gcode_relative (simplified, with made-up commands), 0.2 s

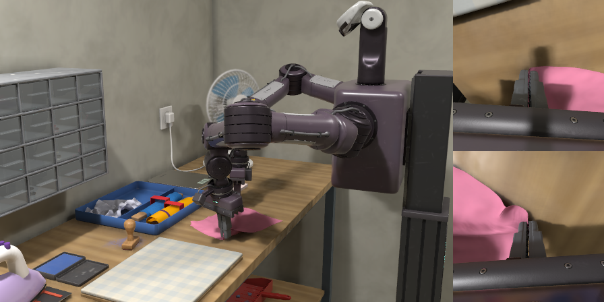R 454 -16 841, 0 7 -100, 36 -93 -6, 2. L 387 223 841, -3 -16 -99, 94 -35 3, 2. Base. Camera -156 1450 1405, 39 -89 -24, -92 -40 -1

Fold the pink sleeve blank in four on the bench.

T1 G91 G1 X12.1 Y3.9 Z0.3 A0.0 B-0.2 C5.3 S0.0
T2 G91 G1 X-8.0 Y-2.2 Z0.4 A0.3 B0.5 C5.0 S2.9
